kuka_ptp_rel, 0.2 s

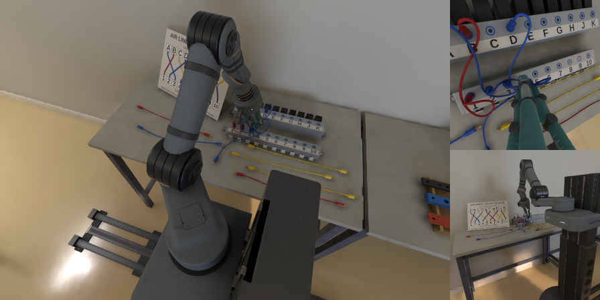R joints 49 47 39 110 -55 25 1, 31 -539 96, -31 -22 -93, -80 -47 38, 17. Torso joints 836. Base. Camera -36 101 799, 19 -54 -82, -95 -32 0

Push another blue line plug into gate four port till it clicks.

PTP_REL {A1 -0.10, A2 0.08, A3 -0.05, A4 0.06, A5 -0.08, A6 -0.01, A7 0.10}
GRIP(0.3)
